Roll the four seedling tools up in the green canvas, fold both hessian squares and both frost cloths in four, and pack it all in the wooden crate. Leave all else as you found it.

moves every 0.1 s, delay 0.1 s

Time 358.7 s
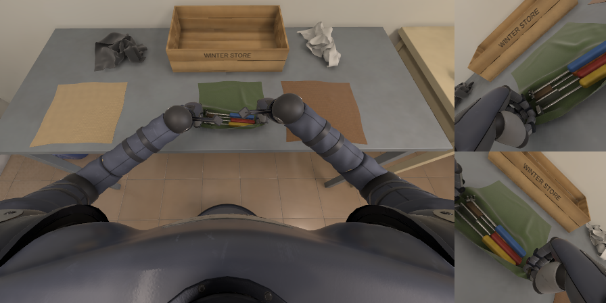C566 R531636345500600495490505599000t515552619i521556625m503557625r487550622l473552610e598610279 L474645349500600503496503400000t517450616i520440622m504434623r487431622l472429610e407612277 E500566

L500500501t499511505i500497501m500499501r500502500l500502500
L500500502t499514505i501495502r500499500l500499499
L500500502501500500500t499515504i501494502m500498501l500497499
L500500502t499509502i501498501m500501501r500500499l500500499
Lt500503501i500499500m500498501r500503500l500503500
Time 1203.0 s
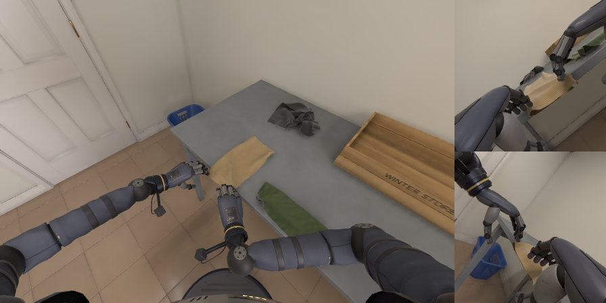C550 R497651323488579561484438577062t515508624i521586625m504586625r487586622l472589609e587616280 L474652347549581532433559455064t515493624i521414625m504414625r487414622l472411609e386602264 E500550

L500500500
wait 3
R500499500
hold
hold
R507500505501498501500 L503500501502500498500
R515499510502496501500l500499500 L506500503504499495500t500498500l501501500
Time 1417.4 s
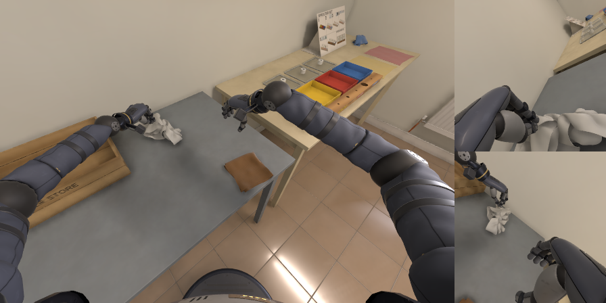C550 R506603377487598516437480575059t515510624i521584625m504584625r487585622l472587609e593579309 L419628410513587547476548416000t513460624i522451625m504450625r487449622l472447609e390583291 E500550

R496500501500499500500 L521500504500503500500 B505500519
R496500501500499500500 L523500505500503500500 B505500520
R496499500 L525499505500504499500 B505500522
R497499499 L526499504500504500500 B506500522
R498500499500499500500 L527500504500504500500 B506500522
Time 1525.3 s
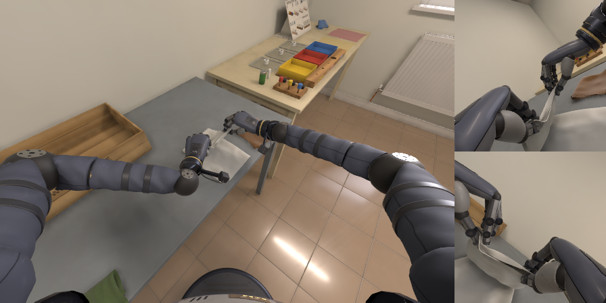C550 R502625386439572533437430534001t516538626i523553626m504554627r487547622l472549609e596583305 L484625364507575566492566425000t515463625i523448626m503450626r488453622l473451609e404577305 E500550

R513515489501500501500 L513515488502500500500e513515501
R512514490501500502500 L513515489502500500500e513515500
R511513490 L511514490502500500500e512514500
R510512491 L511512490e511512500
R509511492 L510511491501500499500e511511500
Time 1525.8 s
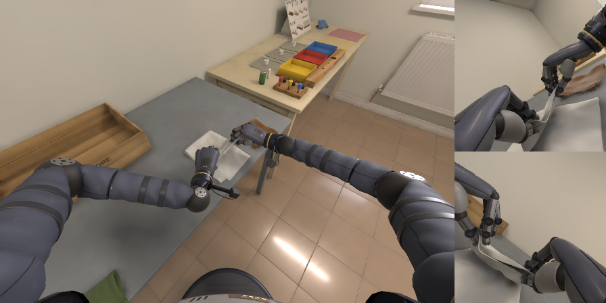C550 R509632381437570534438429533001t516538626i523553626m504554627r487547622l472549609e599589300 L490632359507573568492569428000t515463625i523448626m503450626r488453622l473451609e410584306 E500550

R509510492 L509511491
R508510493 L509510492
R508510493 L508510492
R508509494 L508509493
R507508494 L507508493
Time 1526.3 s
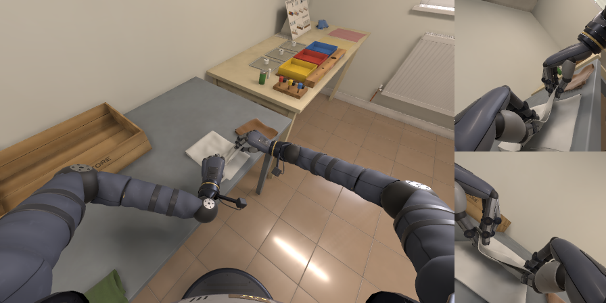C550 R514638376437570534438429533001t516538626i523553626m504554627r487547622l472549609e602592295 L496638354508572569493569428000t515463625i523448626m503450626r488453622l473451609e416591305 E500550

R506507495 L506507494
R504506496 L506506495
R503504497 L504504496
R503502498 L502502498
L501501499
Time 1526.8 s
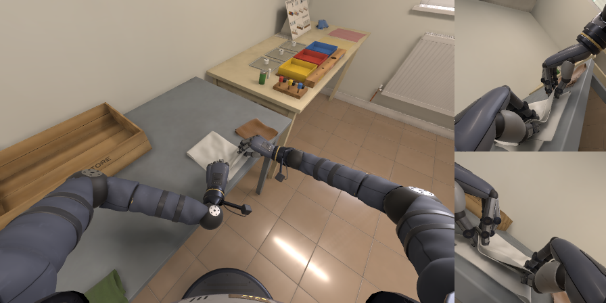C550 R516642374437570534439429533001t516538626i523553626m504554627r487547622l472549609e603593293 L499641352508572569493569428000t515463625i523448626m503450626r488453622l473451609e418593304 E500550

R500500500
hold
hold
R502500501 L502500500
R504501501 L504500500
R506501502 L506501501e507499503
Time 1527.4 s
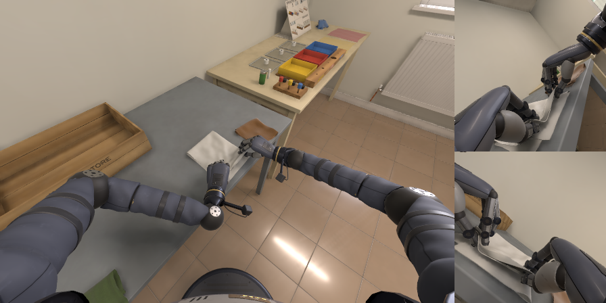C550 R517642374437570534439429533001t516538626i523553626m504554627r487547622l472549609e604593293 L500642352508572569493569428000t515463625i523448626m503450626r488453622l473451609e420594304 E500550

R507501502 L507502501
R506501502t501520493i498489496m500493496r500502500l500502500 L507501501t501480493i497511496m501504498r500498500l499498501
R505500502t500510496i498496498m500497497r500506500l500505500 L506500501t500490497i498504498m501500499r500495500l499495501
Rt499498498i498505499m500504498r500510500l499511501 L503498501499500501500t500501499i499492501m501492500r500492500l500492500
R500498501500500499500t499501498i499502499m500500498r500506500l500505500 L501497500t500498499i499498499m501496499r500494500l500495500
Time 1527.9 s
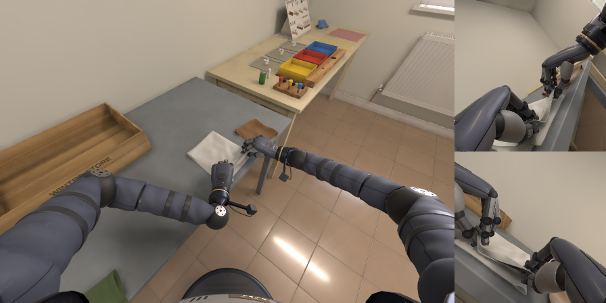C550 R520642375437570534439429533001t516538626i522553626m504555627r487549622l472551609e604593293 L503643352508572569493569428000t515463625i522448626m504449626r488451622l472449610e423594305 E500550

R499497500t499494499i500509499m500507499r500509500l501509500 L500497500499500500500t500505499i499487499m500490499r500490500l500493500
R499497500499500499500t499495500i500505500m500504500r500505500l501505499 L499498501499500500500t500501499i500493498m500498500r500496500l500496500
R499497500t500491500i500508500m500508500r500508500l500507500 L500497501499500500500t500508499i500485498m500492500r500491500l501492500
R499497500499500499500t500496500i500504500m500504500l500505500 L500497500498500500500t500503500i500497499m500498500r500497500l500495500
R501497499499500498500t500494500i500506500m500506500r500507500l500507500 L500497499498498500500t500508500i500495500m500492500r500492500l500492500
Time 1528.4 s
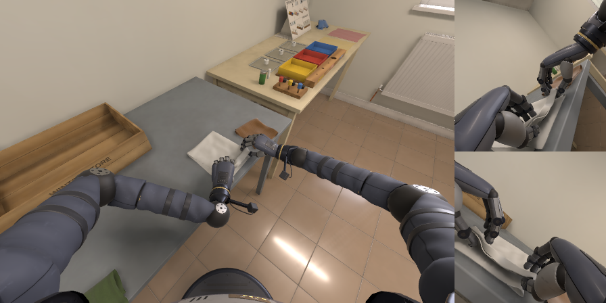C550 R520641375438571533437430534017t515530624i521563625m504563625r487563622l472564609e605591294 L504641353507574567492568427017t515468624i521434625m504438625r488438622l473437609e422593306 E500550

R502497499499500497500 L501498498498495500500m500495500l500494500
R503497498t500494500i500506500m500506500r500506500l500506500 L501498496497494500500t500507500i500495500m500493500r500492500l500492500
R503497498499500498500t500496500i500503500m500504500 L501497496497493500500t500504500m500497500r500496500l500496500
R503497498498499497500t500494500i500506500m500506500r500506500l500506500 L501497497497493500500t500506500i500494500m500494500r500494500l500494500
R503497498498499497500i500504500m500504500r500504500 L501498496497493500500i500496500m500496500r500497500
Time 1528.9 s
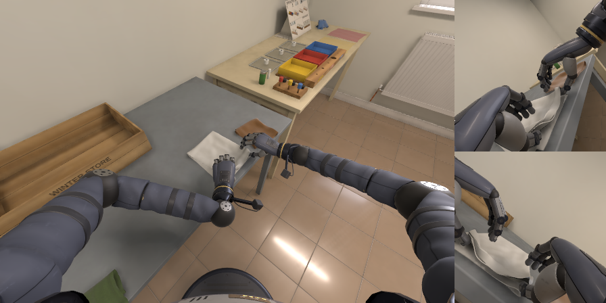C550 R521640375441574532435433536031t515524624i521570625m504570625r487571622l472572609e607588294 L504640351502577564499564423031t515476624i521430625m504430625r488429622l472428609e425595305 E500550

R505498497499500497500t500494500i500506500m500506500r500506500l500506500 L501497494497494500500t500506500i500494500m500494500r500494500l500494500e509501501
R507498496499500497500m500503500r500503500 L501497492497496500500r500496500
R509497495498500497500t500494500i500506500m500506500r500506500l500506500 L501497490496497500500t500506500i500494500m500494500r500494500l500494500
R510496494498500496500t500496500i500503500m500503500r500503500l500503500 L501497488495498500500t501504500i500497500m500497500r500497500l500497500
R513495492497500496500t500495500i500505500m500505500r500505500l500504500 L503493486496500500500t501505500i500496500m500495500r500495500l500495500
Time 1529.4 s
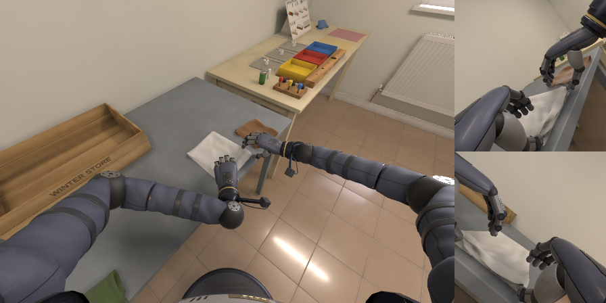C550 R525639372446579529430439537048t515515624i521579625m504579625r487579622l472582610e612581294 L504639347496581558507558419049t514485624i521421625m504421625r488421622l472419610e429597305 E500550

R515492489497500496500 L504491482496503500500
R518490485498500496500t501497500i500503500m500503500r500503500l500503500 L506487478495507500500t500503500i500497500m500497500r500497500e495495503
R520489483498500496500t501497500i500502500m500502500r500502500 L506485476495509500500t500503500i500497500m500498500r500498500l500498500e494492505
R520489484498500496500 L505485477496509500500
R517490486498500496500i500501500m500501500r500501500l501501500 L504487480496508500500m500499500r500499500
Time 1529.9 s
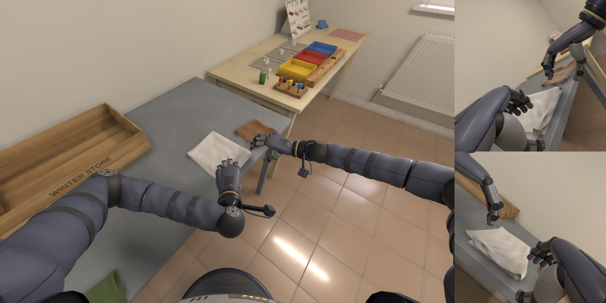C550 R535634365453584526426446540058t515510624i521583625m504583625r487584622l472586610e621570289 L507632335501586551498551414058t515490624i521417625m504417625r488416622l472413610e427594306 E500550

R513493489498500497500i500501500m500501500 L504490485497506500500m500499500
R509495492 L503493489498504500500
R505497496499499499500 L502496494
L501499499499501500500
L500500500
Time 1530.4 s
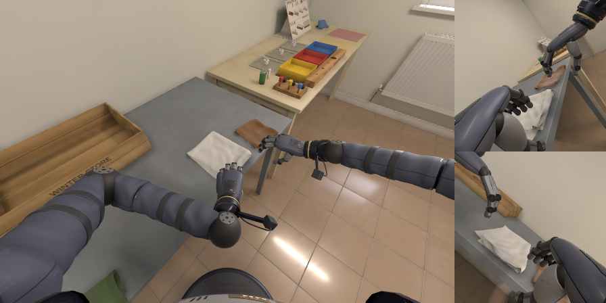C550 R541631361456587524424450541059t515509624i521584625m504584625r487584622l473587610e625565286 L509628329505588547491547412060t515491624i521416625m504416625r488416622l472413610e426594307 E500550

R499501500
hold
hold
R501494500500504500500 L494495504500501500500
R501488500499509500500 L488490509500502500500
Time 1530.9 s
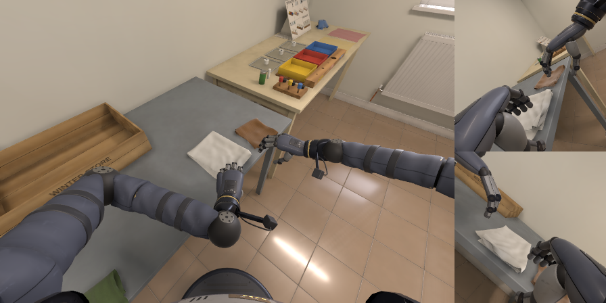C550 R541630361457587525425450543059t515509624i521584625m504584625r487584622l473587610e625565285 L508627329506588546490547412060t515491624i521416625m504416625r488416622l472413610e424593307 E500550

R500482500499512499500 L482486512500504500500e475479503
R500477501499515499500 L478482514500505500500
R501476501498517499500 L477481516500505500500
R502477501498517499500 L477481516500505500500
R501477501499516499500 L478481516500505500500
